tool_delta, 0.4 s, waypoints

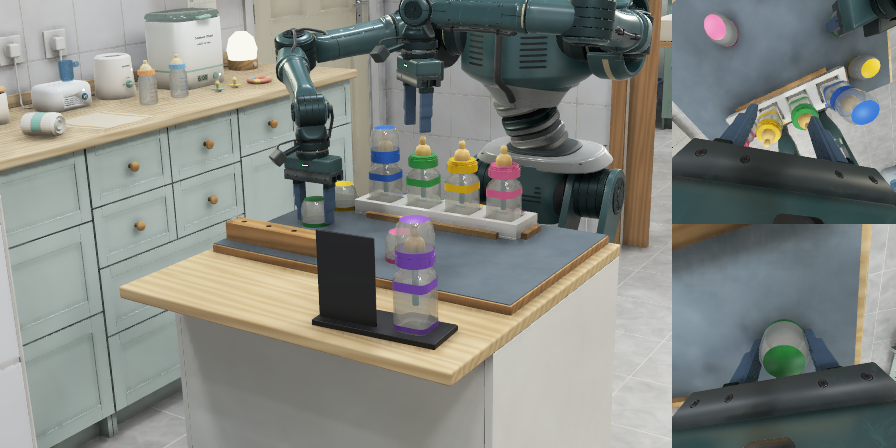R -63 566 1883, 0 100 -1, -81 1 59, 57. L 137 377 1837, -3 100 -1, -27 0 96, 71. Base. Camera 1401, -1 30 95, 100 4 0

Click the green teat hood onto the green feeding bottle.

R500499479501499500494 L545420549502504465500 B500500500
